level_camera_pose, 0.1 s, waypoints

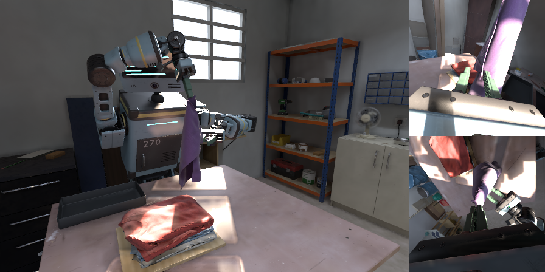R -57 22 830, 24 95 -23, -31 29 90, 2. L -5 219 846, -37 10 -92, -93 -1 37, 31. Base. Camera 1330, 0 22 98, 100 2 0
R486506457524595477469529590002 L499555461463510408407499537031 B500500500

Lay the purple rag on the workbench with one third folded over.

R486506458523595478468529590004 L499555462 B499500500
